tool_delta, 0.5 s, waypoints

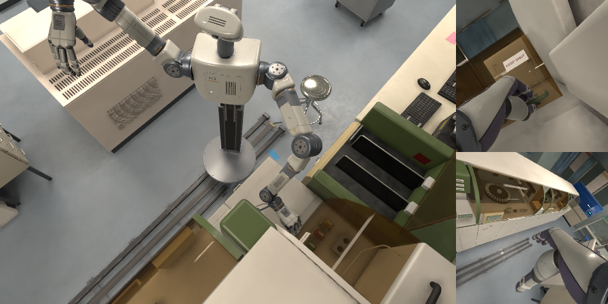R -462 652 619, 0 100 0, -17 0 -99, 96, tips 15 -12 123, 21 106 124, 4 106 125, -13 107 122, -28 104 102. L 296 1342 173, 35 74 -58, -53 66 53, 0, tips 15 -44 123, 22 -51 124, 4 -46 123, -12 -48 120, -23 -59 109. Base. Camera 2374, -1 91 41, 100 1 0

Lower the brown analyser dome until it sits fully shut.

R501499500 L494501506499500498500t505475487i497510495m500502499r500501500l490504500 B500500500
